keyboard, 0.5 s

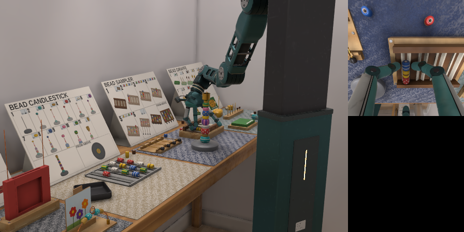R 106 510 1996, 7 100 -3, 86 -4 52, 91, tips 0 -24 153, 20 12 153, -100 58 134. Base. Camera 560, 0 23 97, 100 -1 0

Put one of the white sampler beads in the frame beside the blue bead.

> a30 r34 s16 index 1 0 -1
